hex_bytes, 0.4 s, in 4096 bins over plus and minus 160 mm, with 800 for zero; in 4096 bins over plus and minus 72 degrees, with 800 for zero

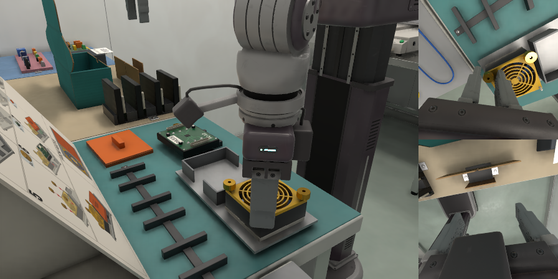R -224 114 1093, 0 100 0, -52 0 85, 94. L 61 259 329, 0 100 0, 15 0 99, 27. Base. Camera 1173, -1 45 90, 100 2 0

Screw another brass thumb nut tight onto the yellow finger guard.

8008008008008008000007FD8048057F9800423E2F800800800
